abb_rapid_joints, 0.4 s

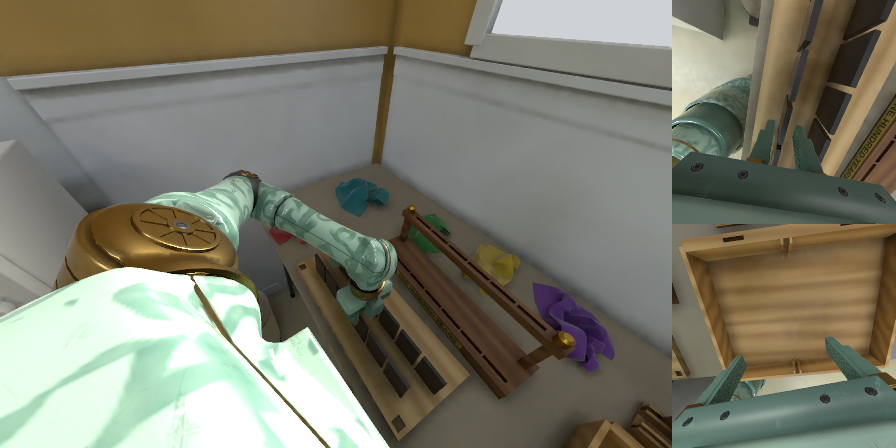R joints 101 80 -107 127 -126 96 18, 352 -355 981, 1 0 -100, 1 -100 0, 110. L joints 53 59 -79 131 89 -102 6, 310 235 872, -1 0 -100, 99 -11 -1, 26. Torso joints 364. Base. Camera 107 66 1406, 45 58 -68, 79 -61 0
T_ROB_R: MoveAbsJ [101.3,80.1,-107.3,127.2,-125.7,95.6,18.4], vmax, fine, tool0;
T_ROB_R: g_MoveTo 109.6;
T_ROB_L: MoveAbsJ [53.2,59.4,-78.7,130.7,89.4,-102.0,6.3], vmax, fine, tool0;
T_ROB_L: g_MoveTo 26.2;
Set_torso [364.0];
Set_base [0.0,0.0,0.0];

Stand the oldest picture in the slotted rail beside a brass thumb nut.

T_ROB_L: MoveAbsJ [50.1,58.0,-79.4,127.8,83.8,-99.1,4.4], vmax, fine, tool0;
T_ROB_L: g_MoveTo 0.2;
